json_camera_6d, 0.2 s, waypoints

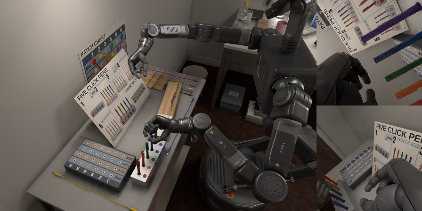R -74 -134 1047, 33 93 -18, -94 32 -9, 4, tips 15 33 124, 16 61 125, 6 43 75, -10 40 66, -21 39 60. L -49 128 913, -79 54 -28, 58 55 -59, 2, tips 18 -34 106, 18 -60 108, 7 -43 74, -10 -40 66, -22 -39 59. Base. Camera 1695, 0 -71 -70
{"right": {"position": [-0.074, -0.134, 1.047], "rotation": [0.024, -0.201, -0.979, -0.943, 0.320, -0.089], "gripper": 0.004, "thumb": [0.015, 0.033, 0.124], "index": [0.016, 0.061, 0.125], "middle": [0.006, 0.043, 0.075], "ring": [-0.010, 0.040, 0.066], "little": [-0.021, 0.039, 0.060]}, "left": {"position": [-0.049, 0.128, 0.913], "rotation": [0.166, 0.633, 0.756, 0.584, 0.555, -0.593], "gripper": 0.002, "thumb": [0.018, -0.034, 0.106], "index": [0.018, -0.060, 0.108], "middle": [0.007, -0.043, 0.074], "ring": [-0.010, -0.040, 0.066], "little": [-0.022, -0.039, 0.059]}, "base": [0.000, 0.000, 0.000]}

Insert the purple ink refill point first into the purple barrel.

{"right": {"position": [-0.074, -0.134, 1.047], "rotation": [0.026, -0.202, -0.979, -0.943, 0.319, -0.091], "gripper": 0.004, "thumb": [0.015, 0.033, 0.124], "index": [0.016, 0.061, 0.125], "middle": [0.006, 0.043, 0.075], "ring": [-0.010, 0.040, 0.066], "little": [-0.021, 0.039, 0.059]}, "left": {"position": [-0.049, 0.093, 0.879], "rotation": [0.186, 0.646, 0.741, 0.480, 0.598, -0.642], "gripper": 0.002, "thumb": [0.018, -0.034, 0.106], "index": [0.018, -0.060, 0.108], "middle": [0.007, -0.044, 0.073], "ring": [-0.010, -0.040, 0.066], "little": [-0.021, -0.039, 0.059]}, "base": [0.000, 0.000, 0.000]}
